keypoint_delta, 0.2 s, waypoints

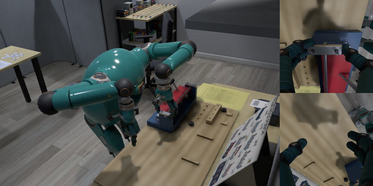R -92 691 800, -1 100 0, -36 0 93, 80, tips 0 -48 145, 12 49 147, -12 49 147. L 73 727 997, 3 100 3, -80 1 59, 57, tips 0 37 145, 12 -32 146, -12 -43 147. Base. Camera 852, -4 52 86, 100 7 0

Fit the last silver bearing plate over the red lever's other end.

R500500500493500518507500482t500508500i500488500m500488500 L500499500496500503504500497t500502500i500498500m500498500
